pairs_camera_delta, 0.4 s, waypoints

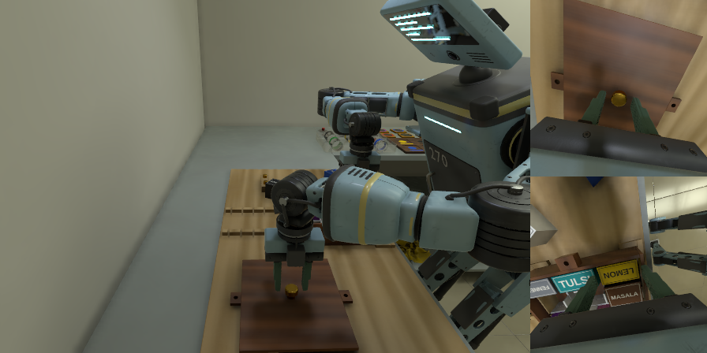R 282 41 997, -2 92 38, 100 1 5, 77. L 54 221 657, -1 92 39, 100 -1 4, 45. Base. Camera 511, 2 -92 -39

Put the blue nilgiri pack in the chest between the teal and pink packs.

R: position x=-9 y=-31 z=+32 rotation rx=+0.1 ry=-4.7 rz=-1.9 grip=-5 | L: position x=+0 y=+0 z=+0 | base forward=+0 left=+0 turn_left=+0.0
